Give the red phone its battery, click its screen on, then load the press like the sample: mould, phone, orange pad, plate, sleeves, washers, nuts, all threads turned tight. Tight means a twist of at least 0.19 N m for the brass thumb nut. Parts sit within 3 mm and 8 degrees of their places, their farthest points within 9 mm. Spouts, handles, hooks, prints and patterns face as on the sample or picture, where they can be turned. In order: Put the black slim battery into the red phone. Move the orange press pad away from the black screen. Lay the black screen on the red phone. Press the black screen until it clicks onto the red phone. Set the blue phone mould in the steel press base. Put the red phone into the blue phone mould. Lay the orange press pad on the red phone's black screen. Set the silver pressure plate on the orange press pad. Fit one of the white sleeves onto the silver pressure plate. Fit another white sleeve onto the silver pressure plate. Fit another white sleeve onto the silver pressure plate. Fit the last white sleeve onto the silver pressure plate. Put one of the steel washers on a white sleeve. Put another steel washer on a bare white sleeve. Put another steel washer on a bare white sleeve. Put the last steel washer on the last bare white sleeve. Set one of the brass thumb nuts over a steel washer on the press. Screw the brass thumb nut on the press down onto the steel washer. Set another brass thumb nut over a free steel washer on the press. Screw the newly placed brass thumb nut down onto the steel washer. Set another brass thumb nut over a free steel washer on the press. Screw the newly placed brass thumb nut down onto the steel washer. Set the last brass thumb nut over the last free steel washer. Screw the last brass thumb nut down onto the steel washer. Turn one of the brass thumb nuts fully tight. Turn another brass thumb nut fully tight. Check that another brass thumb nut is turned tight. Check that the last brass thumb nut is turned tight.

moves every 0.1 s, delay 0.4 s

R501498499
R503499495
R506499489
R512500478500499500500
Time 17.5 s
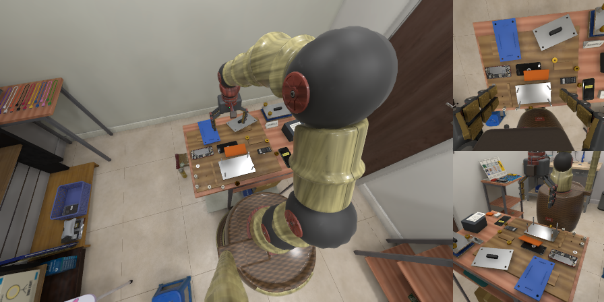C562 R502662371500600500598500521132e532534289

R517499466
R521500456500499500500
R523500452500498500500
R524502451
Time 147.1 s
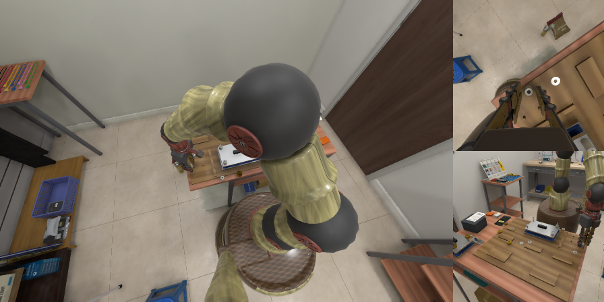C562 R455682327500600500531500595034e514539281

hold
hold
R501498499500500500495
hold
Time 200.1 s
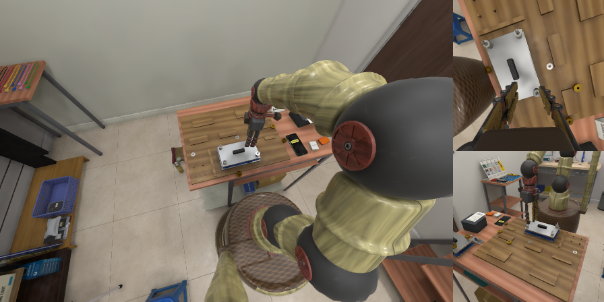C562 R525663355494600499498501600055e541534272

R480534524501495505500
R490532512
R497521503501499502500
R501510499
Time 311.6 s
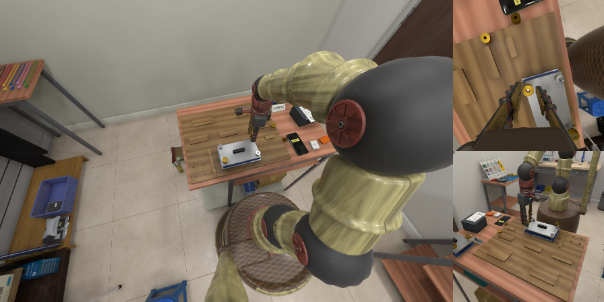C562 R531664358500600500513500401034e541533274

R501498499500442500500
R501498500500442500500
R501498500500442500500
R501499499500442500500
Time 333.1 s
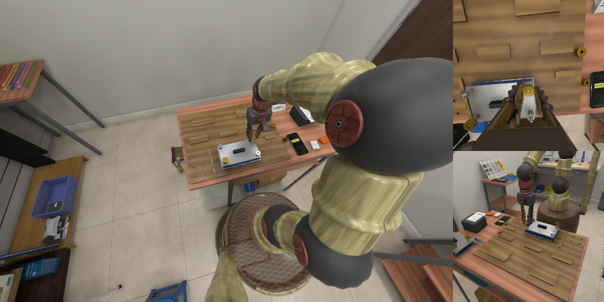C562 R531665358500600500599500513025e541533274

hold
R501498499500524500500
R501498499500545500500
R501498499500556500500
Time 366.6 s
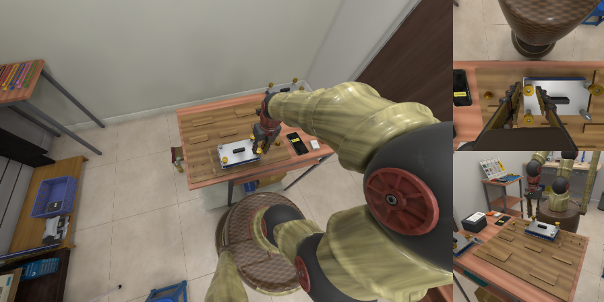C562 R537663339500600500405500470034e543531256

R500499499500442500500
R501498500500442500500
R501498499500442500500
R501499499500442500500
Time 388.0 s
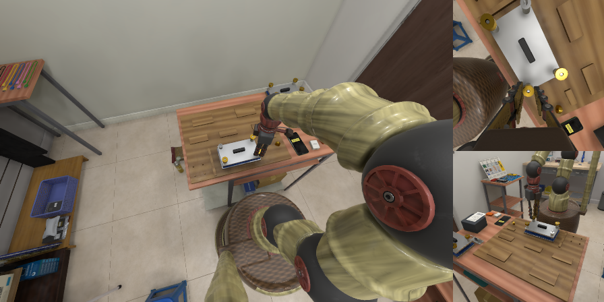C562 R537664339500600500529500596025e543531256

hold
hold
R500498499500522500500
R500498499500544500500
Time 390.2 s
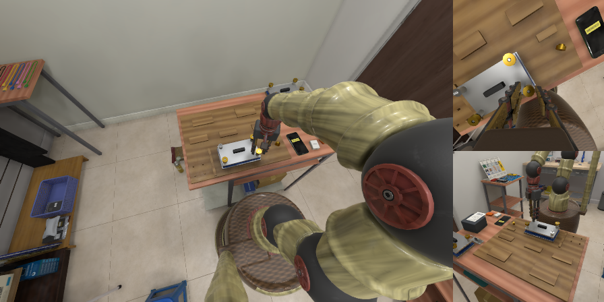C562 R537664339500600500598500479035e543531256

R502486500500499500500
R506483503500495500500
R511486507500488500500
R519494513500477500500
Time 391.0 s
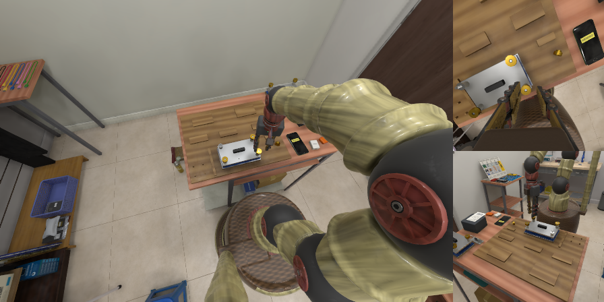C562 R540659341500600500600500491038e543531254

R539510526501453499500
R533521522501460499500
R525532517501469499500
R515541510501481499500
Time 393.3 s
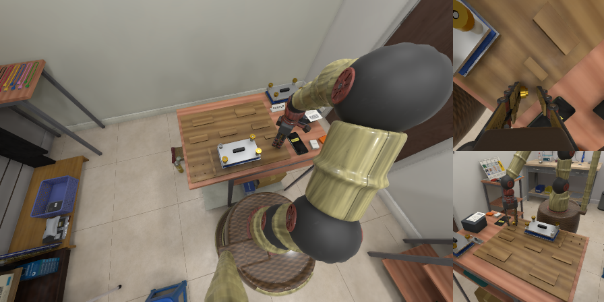C561 R568682363500600500547500588039e551539293

hold
hold
R499499495e501495505
R499496496
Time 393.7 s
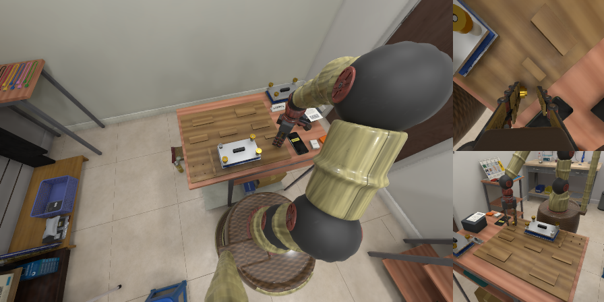C562 R568682363500600499547501588038e551539291

R499492497
R499490497
R499489498501500500500
R499491499
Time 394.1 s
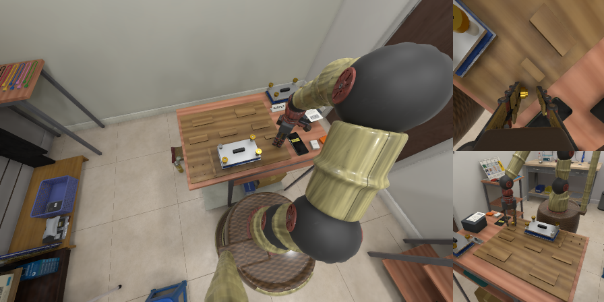C562 R568683362500600500547500588037e551539290

hold
hold
hold
hold
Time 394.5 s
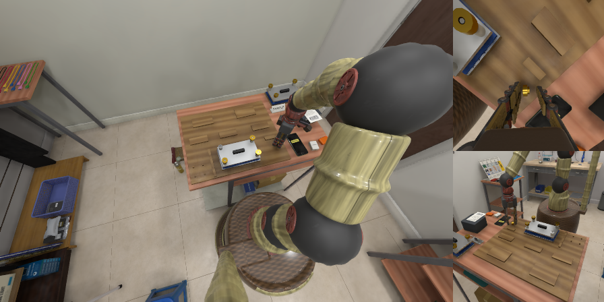C562 R567680361500600500547500588037e551538288

hold
hold
hold
R500498499
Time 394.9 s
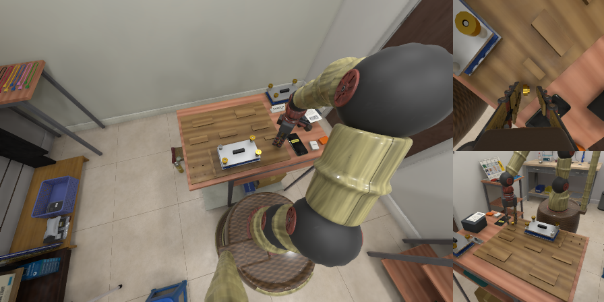C562 R567680361500600500547500588037e551537288

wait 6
R501498500
R503497502
R504497504
R503498504
R503498504
R503498504
R503498505
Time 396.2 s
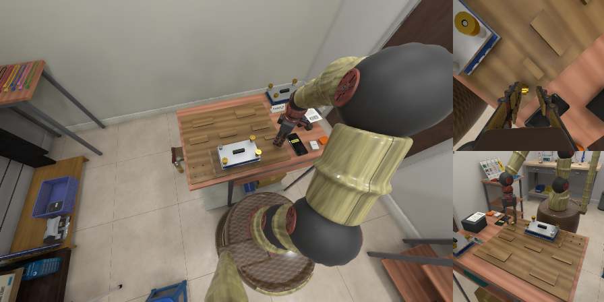C562 R568679362500600501547500588037e551537288

R503499504
R502498503
R501496502
R500491499
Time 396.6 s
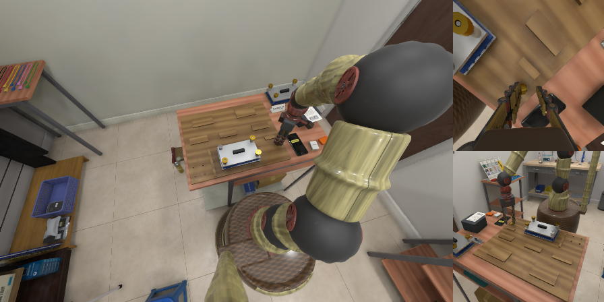C562 R569679364500600500547500588037e551538289

R498487496
R497487494
R497490495
R499494496
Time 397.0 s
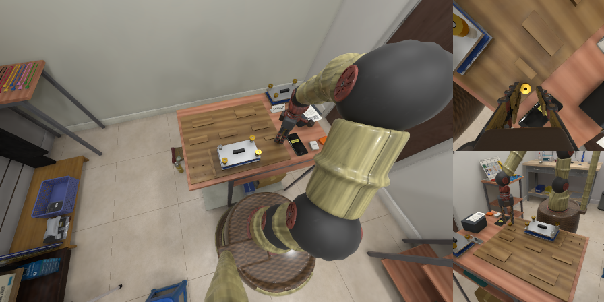C562 R570678366500600500547500588037e552538290

hold
R500499499
hold
hold
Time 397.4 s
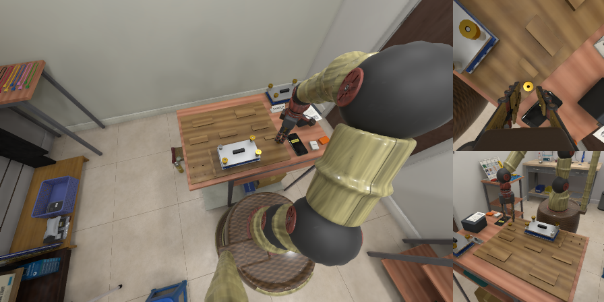C562 R569674364500600501547499588037e551536287

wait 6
R500502499
R500507499
R500513500499499500500
R500516500
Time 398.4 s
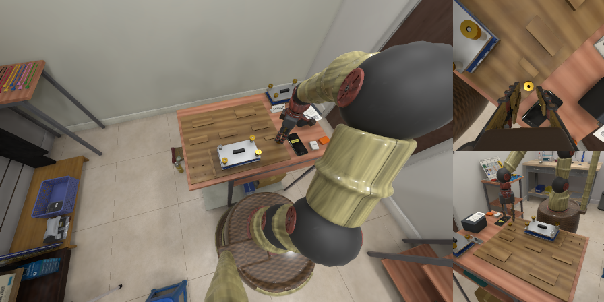C562 R569674364500600500547500588037e551536286

R499515500
R499510498
R500504498
hold
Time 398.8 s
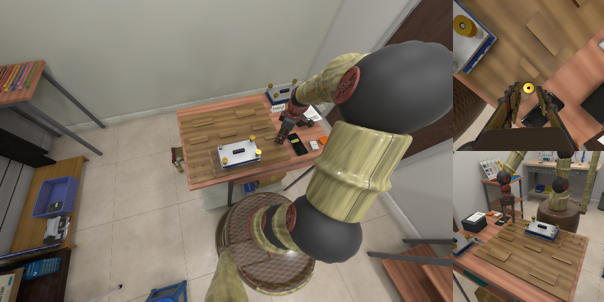C562 R569678364500600500547501588037e551537289

hold
R500498499500500500483
hold
hold
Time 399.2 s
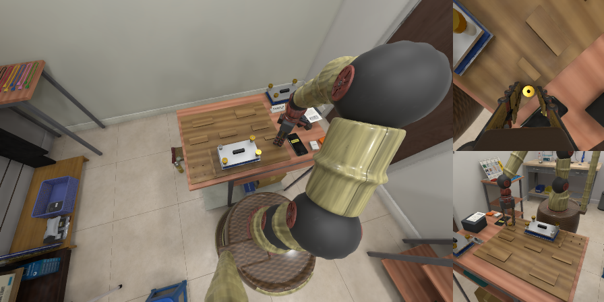C562 R569682364500600500547501589037e552539292

hold
hold
hold
hold
hold
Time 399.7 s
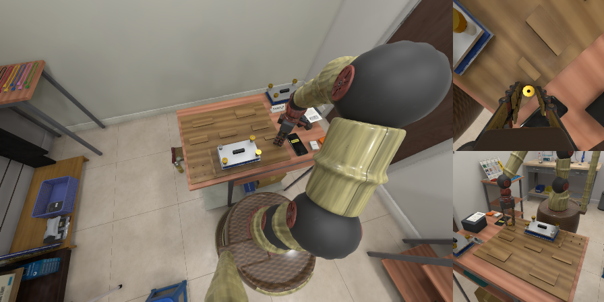C562 R569682364500600499547501589031e552539292

R499499499501500500492
hold
R500499499500500500500
hold
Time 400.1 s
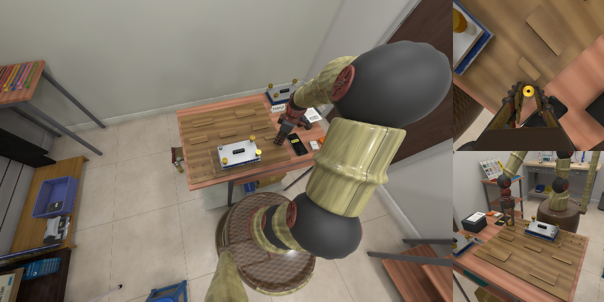C562 R569682364500600499547501589025e552539292

hold
hold
hold
hold
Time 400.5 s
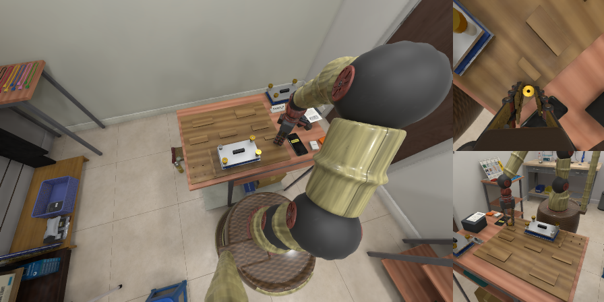C562 R569682364500600500547500589025e552539292

R500492499
R500484499
R498469499500499500500
R495459498500496500500
R487455496500489500500
R477460493500480500500
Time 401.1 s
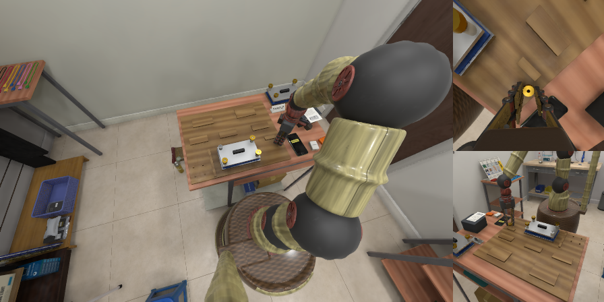C562 R569681364500600500547500589025e552539291

R464472490500469500500
R455485488500461500500
R450495486499457501500
R448498485499455501500
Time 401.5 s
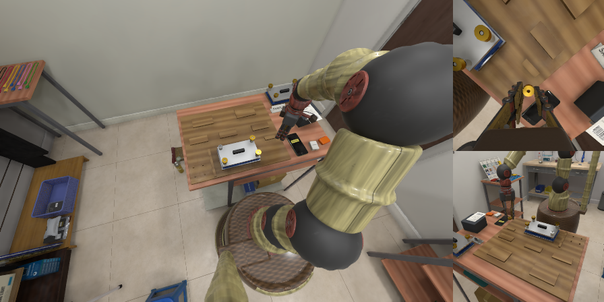C562 R567667363500600500540500592025e549534282

R448499485499454501500
R449499485500454501500
R449499485500455502500
R449499485499455502500
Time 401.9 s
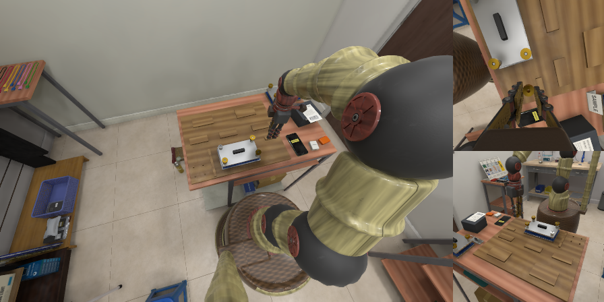C562 R550660359501600500490500600025e544532272

R449499485499454501500
R449499485499454501500
R450499485500455502500
R452499486500458502500
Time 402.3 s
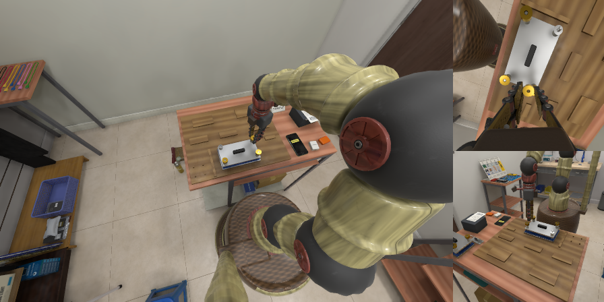C562 R529659353501600500432501573025e542531268

R460499488499464502500
R469500491499471501500
R480503495499481501500
R490505497500490501500
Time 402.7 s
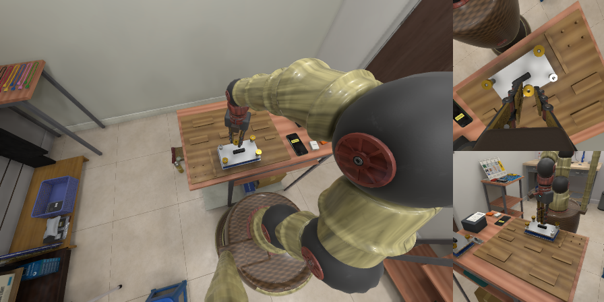C562 R508659347501600500402501517025e540531267

R497503498
hold
hold
hold
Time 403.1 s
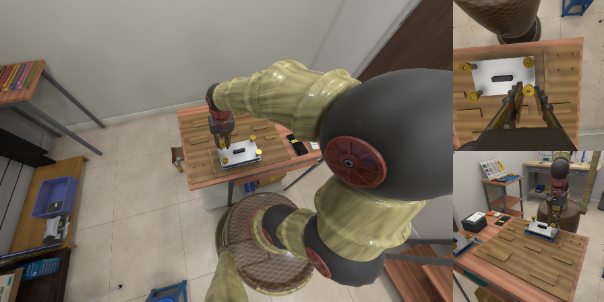C562 R494660343501600500403501476025e537531269

hold
hold
R502499499
hold
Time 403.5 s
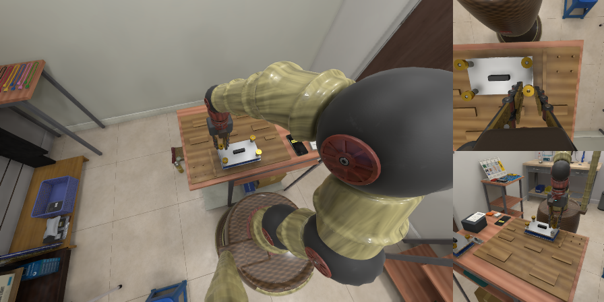C562 R493661343500600500404500473025e536532269

R502498500
hold
hold
R501499499
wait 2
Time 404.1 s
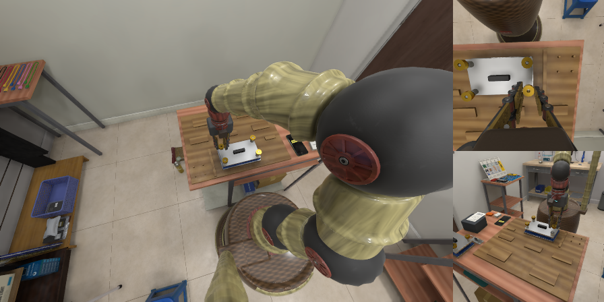C562 R493661343500600500404500473025e536532269

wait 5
R501498501
R500499504
R499499508499500500500
R499500510
R499500509
R500500505
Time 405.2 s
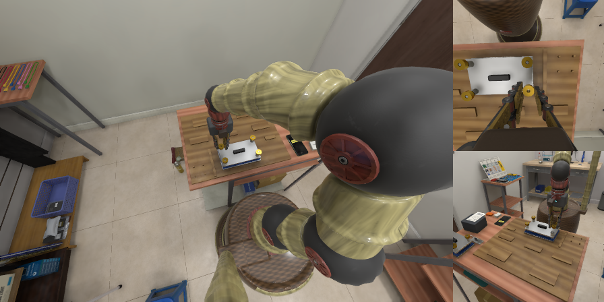C562 R493661343500600500404500473025e536532270

R501500501
R501501499
R501502499
R501502500
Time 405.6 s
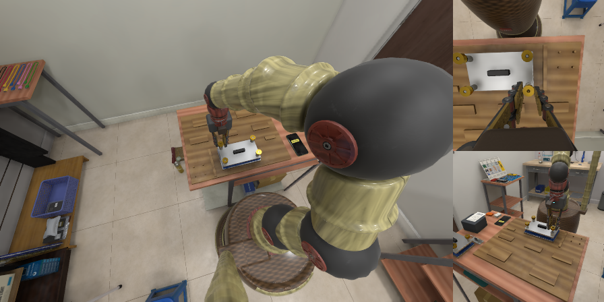C562 R492662347500600499404500473025e535532273

hold
hold
hold
hold
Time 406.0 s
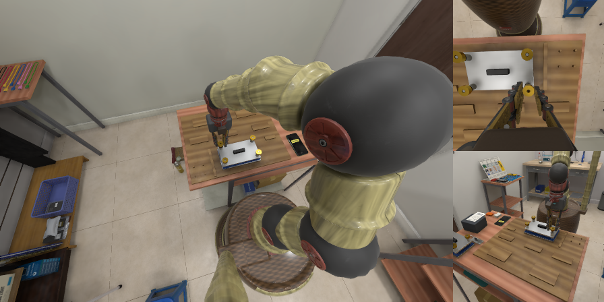C562 R492663348500600499404500473025e534533274

hold
R501500499
R501501499
R501502499
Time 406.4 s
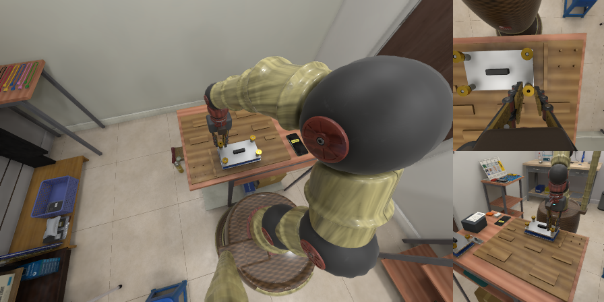C562 R492664348500600499404500473025e534533274

R501501499501500501500
hold
R501499499
hold
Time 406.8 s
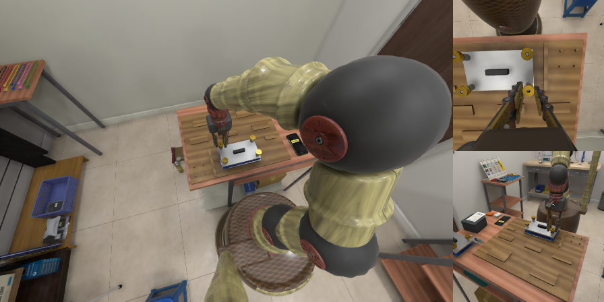C562 R492664348500600499404500473025e534533275

hold
R501499499500523500500
R501499499500546500500
R501499499500557500500
R501499499500558500500
